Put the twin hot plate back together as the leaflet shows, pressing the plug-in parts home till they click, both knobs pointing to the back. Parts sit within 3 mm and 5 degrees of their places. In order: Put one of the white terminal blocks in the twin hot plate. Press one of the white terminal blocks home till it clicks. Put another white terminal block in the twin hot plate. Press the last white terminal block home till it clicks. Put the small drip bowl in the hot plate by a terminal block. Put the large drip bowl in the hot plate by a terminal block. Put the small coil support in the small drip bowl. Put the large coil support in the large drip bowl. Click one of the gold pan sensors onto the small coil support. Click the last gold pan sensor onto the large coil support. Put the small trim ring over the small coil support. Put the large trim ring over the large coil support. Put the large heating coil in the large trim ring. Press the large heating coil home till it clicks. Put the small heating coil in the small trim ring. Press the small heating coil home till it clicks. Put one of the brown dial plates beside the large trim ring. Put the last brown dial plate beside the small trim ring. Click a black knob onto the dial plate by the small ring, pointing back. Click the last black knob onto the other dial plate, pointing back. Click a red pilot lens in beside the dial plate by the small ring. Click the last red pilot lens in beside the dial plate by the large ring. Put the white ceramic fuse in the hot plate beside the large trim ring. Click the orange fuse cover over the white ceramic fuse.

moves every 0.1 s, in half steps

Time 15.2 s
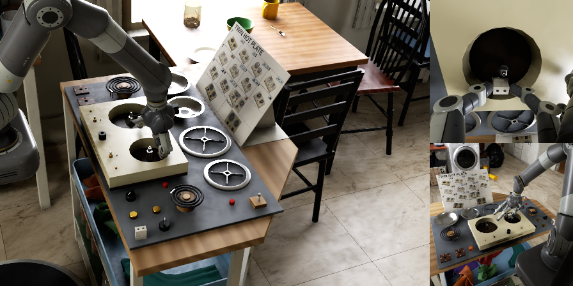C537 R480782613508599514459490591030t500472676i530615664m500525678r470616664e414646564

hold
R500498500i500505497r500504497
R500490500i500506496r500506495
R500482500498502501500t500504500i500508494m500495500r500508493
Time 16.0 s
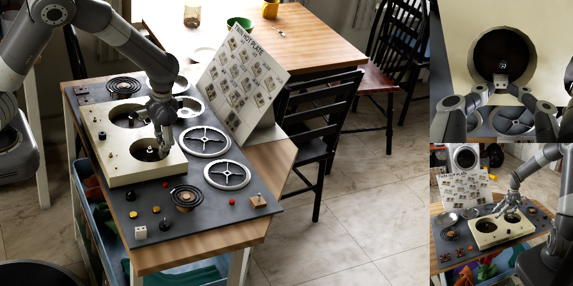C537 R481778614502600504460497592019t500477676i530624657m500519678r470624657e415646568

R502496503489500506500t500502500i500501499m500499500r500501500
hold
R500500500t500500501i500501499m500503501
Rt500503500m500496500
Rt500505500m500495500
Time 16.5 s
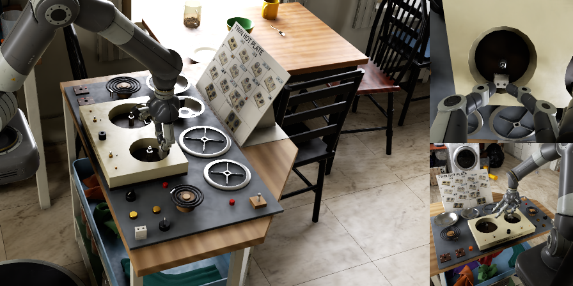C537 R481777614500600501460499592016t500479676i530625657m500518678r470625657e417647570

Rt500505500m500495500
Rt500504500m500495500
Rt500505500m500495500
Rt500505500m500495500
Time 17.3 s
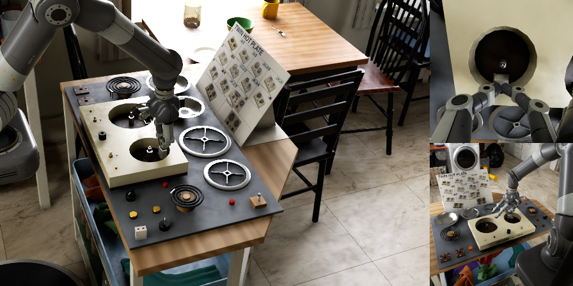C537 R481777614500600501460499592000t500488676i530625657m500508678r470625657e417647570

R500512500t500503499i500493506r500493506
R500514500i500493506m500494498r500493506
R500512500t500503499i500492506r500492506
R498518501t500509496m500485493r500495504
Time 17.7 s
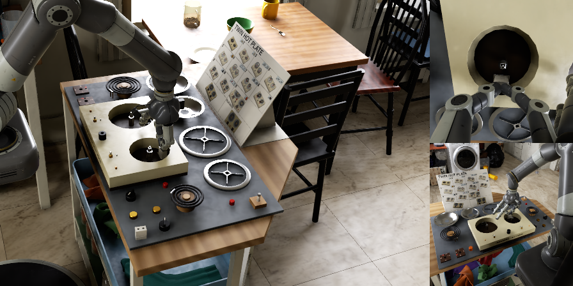C537 R481779614501600501460499592000t500488676i530615665m500507678r470615665e418647570

R500522500t500516493i500494504m500475487r500494504
R500526500t500519491i500492505m500471484r500492505
R500530503i500492505r500492505
R500530503i500492505r500492505
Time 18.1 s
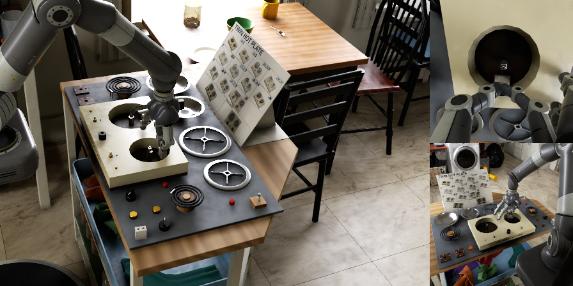C537 R481779614501600500460500592000t500490674i530606670m500507677r470607670e418647571

Rt500517492i500492505r500492505
Ri500492504r500492504
Ri500494503r500494503
Ri500495502r500495502
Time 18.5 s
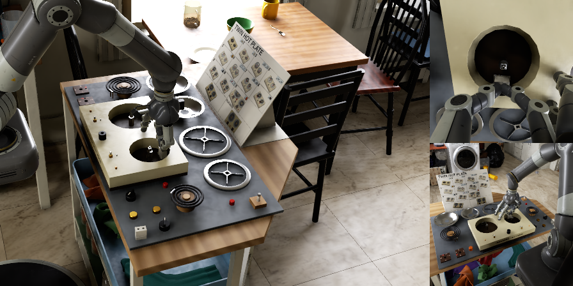C537 R481779614501600500460500592000t500490674i530600674m500506677r470600674e418648571

Ri500494502r500495502
R500526503
R500510503i500496502
R499486498501502502500t500517493m500473486
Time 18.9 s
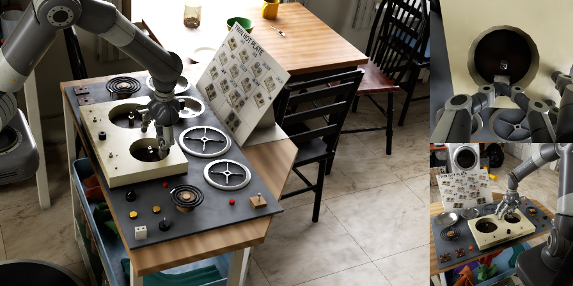C537 R481779614500600501460499592000t500489674i530596675m500506677r470597675e418648570

R495456481501512502500t500508496i500505498m500484491r500504498
R493434455500524500500t500492500i500516491m500506498r500520489
R490446424500542500500t500480501i500522487m500521500r500521487
R489470403500558500500t500480501i500519487m500523501r500518487
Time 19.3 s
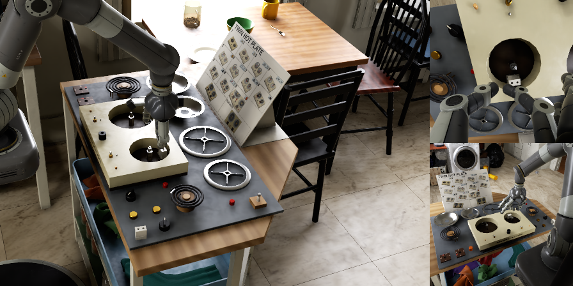C537 R479768602500600501484499599016t500479675i530614665m500518677r470614665e408642568

R491484392502564499500i500514489m500517502r500512490
R488492388502564499500
R485500388500564500500
R488506391500562500500
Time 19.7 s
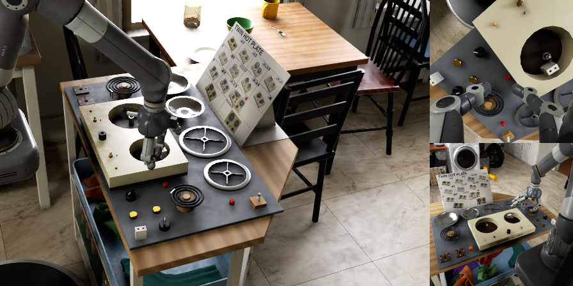C537 R477767577502600502533497594038t500468676i530624657m500529678r470624657e398638566

R488514391500562500500
R488520391500562500500
R486524392500564500500e503504470
R489526393499562498500
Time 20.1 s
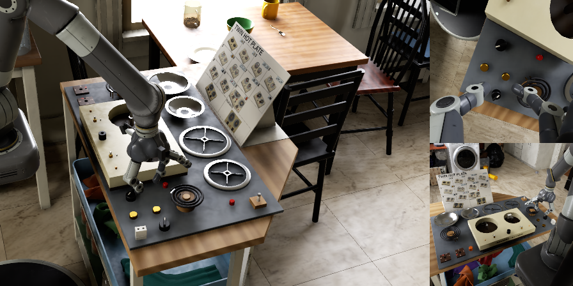C537 R474771553503600502574496567038t500468676i530624657m500529678r470624657e397638561

R488528398499558498500
R489530410499552498500
R492528426499542498500
R492526443497534500500
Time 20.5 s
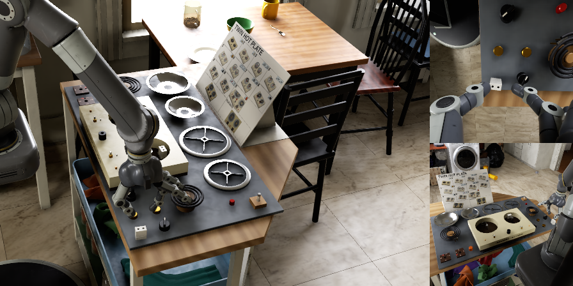C537 R472777535504600500593496536038t500468676i530624657m500529678r470624657e400640555

R497524462497522500500
R497520480499512498500
R498512491
hold
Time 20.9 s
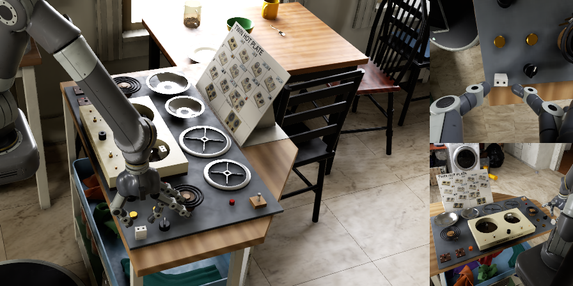C537 R471781531505600499596496528038t500468676i530624657m500529678r470624657e402642552

hold
R500500500
R500502500
R500512500
R501522502
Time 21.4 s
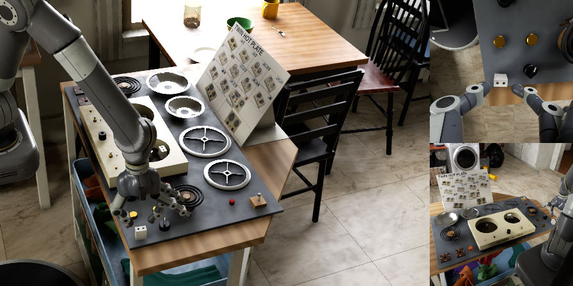C537 R472782531505600499596495528038t500468676i530624657m500529678r470624657e403642552

R501528502501500502500
R500528500
R500522500
R500514500
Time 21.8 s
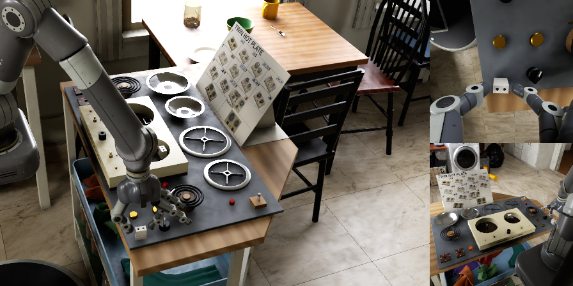C537 R472788531504600500596496528038t500468676i530624657m500529678r470624657e407644550

hold
hold
Rt500504500m500496500
Rm500495500
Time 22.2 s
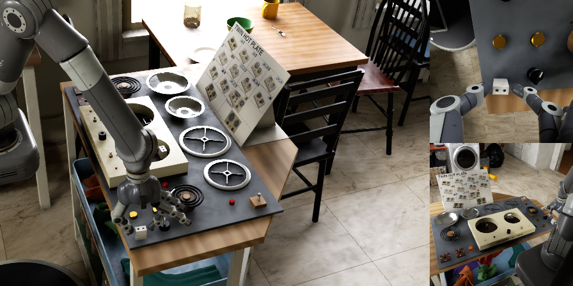C537 R472788531504600500596496528035t500470676i530624657m500527678r470624657e407644550

Rt500504500m500495500
Rt500504500m500495500
Rt500504500m500495500
Rt500499500m500499500
Rt500501500i500498502m500497499r500498502
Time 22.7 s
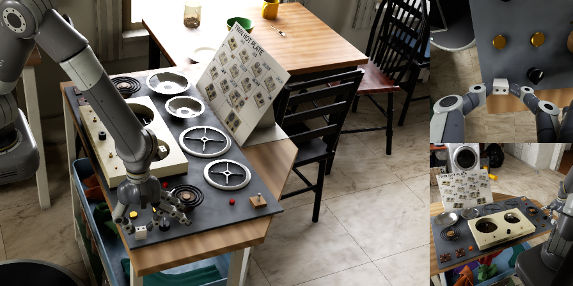C537 R472788531504600500596496528028t500472676i530624657m500523678r470624657e407644550

R500496500i500495504r500496503
R498488501t500503499i500494505r500495504
R500474500i500494505m500497499r500496504
R500464500r500497503
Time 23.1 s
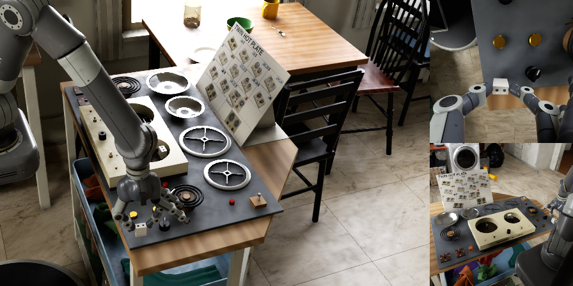C537 R472784531504600499596496528027t500473676i530618662m500523678r470620661e405643551

R500470500i500497502r500496503
R500482500
hold
hold
hold
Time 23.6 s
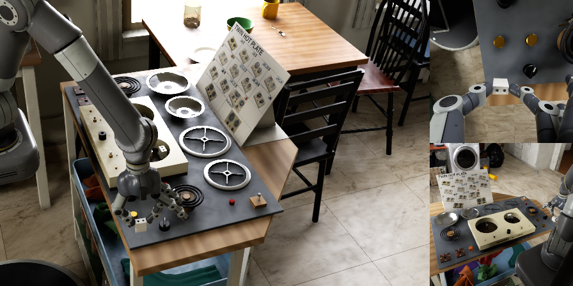C537 R472781531504600500596496528027t500473676i530615664m500523678r470616664e403642552

R499488516498494501500
R497474535498486501500
R496464561500478500500
R494462578500472500500
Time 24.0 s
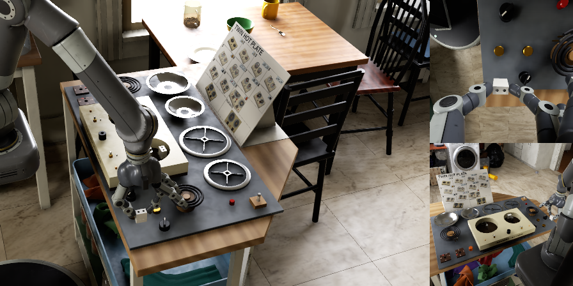C537 R471776538504600499593496537027t500473676i530615664m500523678r470616664e399639556

R495462589500468500500
R494462595500464500500
R493464596501464502500
R495464596501464502500
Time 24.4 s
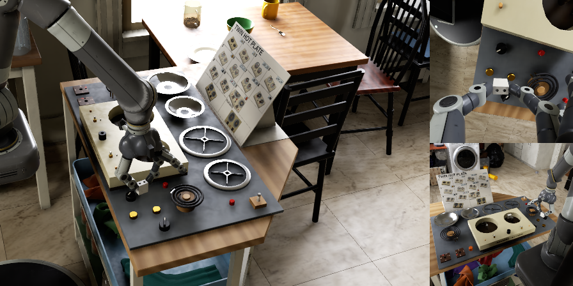C537 R470768559505600500580496560027t500473676i530615664m500523678r470616664e391636565

R495466596501464502500
R494470598502464499500
R494474598502464499500
R494478595501464502500
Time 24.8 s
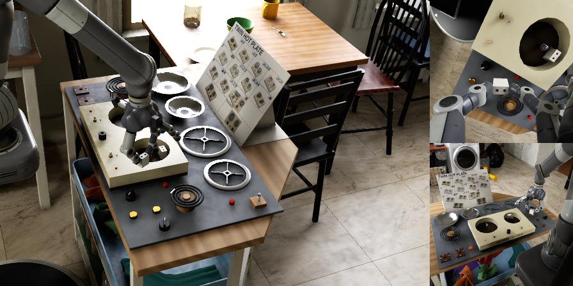C537 R468761580505600501560496580027t500473676i530615664m500523678r470616664e386634571

R495482596501464502500
R495486596501466502500
R494488598503466500500
R495492596502464499500
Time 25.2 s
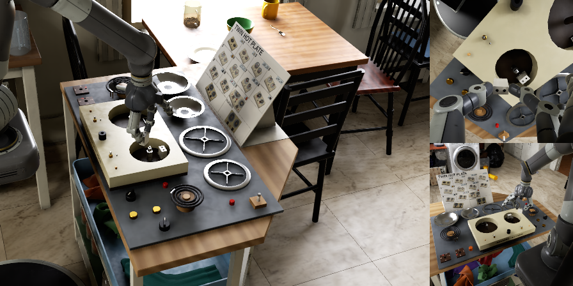C537 R467758602503600503536496593027t500473676i530615664m500523678r470616664e386634574

R495500596502464499500
R494506595501464502500e540510503
R495510596501464502500
R495514596502464499500
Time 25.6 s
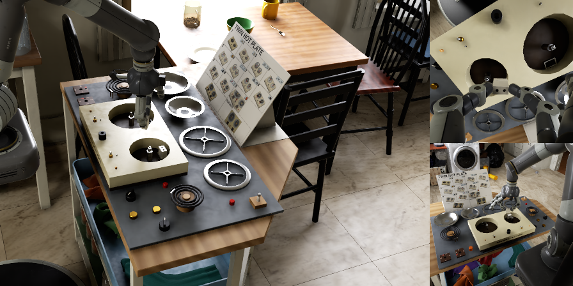C537 R466759623502600503509497600027t500473676i530615664m500523678r470616664e395636575

R494516598502464499500
R494516598502464499500
R494520595502464499500
R494522595503466500500
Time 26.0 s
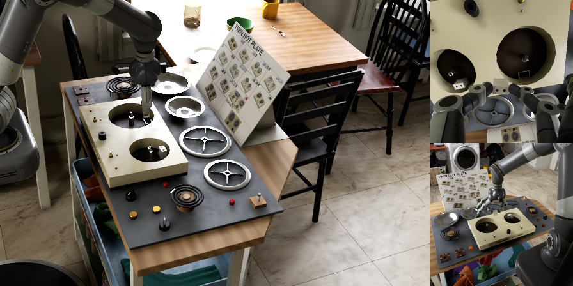C537 R465763645502600504481497598027t500473676i530615664m500523678r470616664e406641580

R494530588503468500500
R495540576502472499500
R496550548502482499500
R497554520502492499500
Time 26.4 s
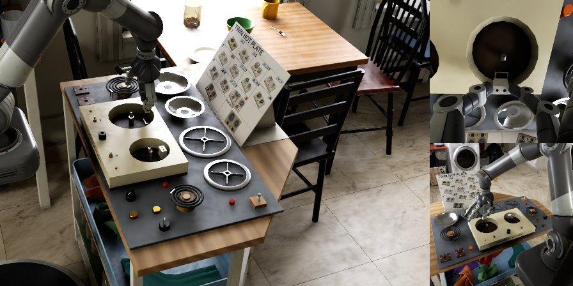C537 R463771661500600504461496592027t500473676i530616664m500523678r470616664e418648588

R500542503
R500528497
R499514498
hold
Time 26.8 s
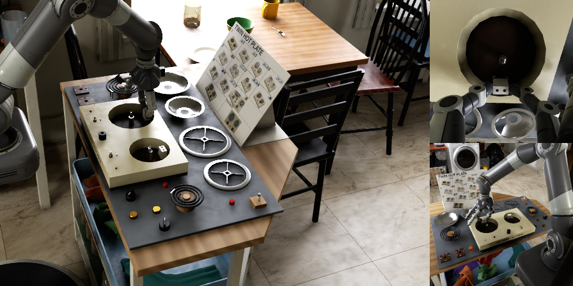C537 R463778661501600505461496592027t500473676i530616664m500523678r470616664e421651590

hold
hold
hold
R503506500
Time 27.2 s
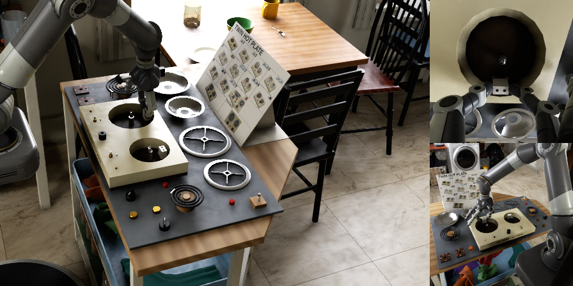C537 R463778661501600505461496592027t500473676i530616664m500523678r470616664e421651590

R506510501
R504512502
R501510502502500499500
R500506500
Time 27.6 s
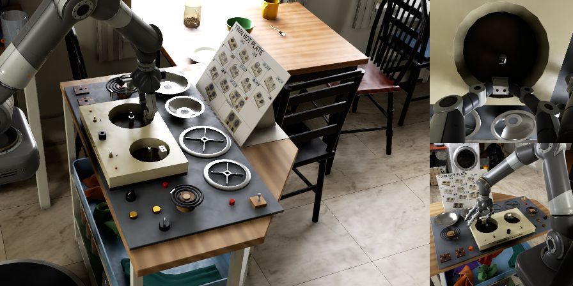C537 R464781662501600506461495592027t500473676i530616664m500523678r470616664e422652590

hold
hold
R500502500
hold
R500502500
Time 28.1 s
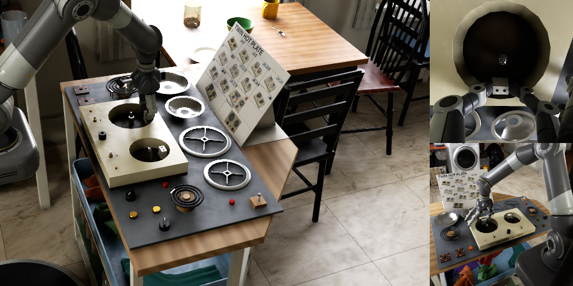C537 R464781662501600506461495592027t500473676i530616664m500523678r470616664e423652590

hold
hold
Rt500501500
Rm500499500
Rt500499500m500501500
